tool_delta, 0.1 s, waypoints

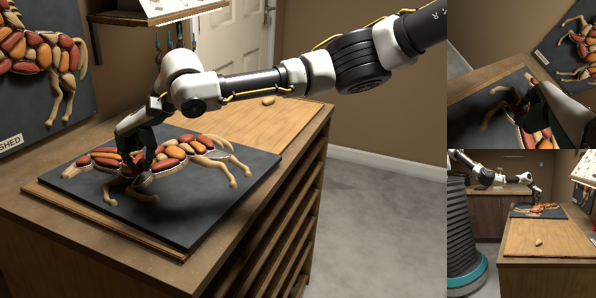R -182 395 670, 0 100 0, -98 0 22, 6, tips 15 32 124, 16 62 125, 7 45 63, -10 43 56, -22 42 51. Base. Camera 471, -1 47 88, 100 1 0

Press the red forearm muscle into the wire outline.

R497500521500500495494t502511497i502489497m500500500r500500500l501499501 B500500500
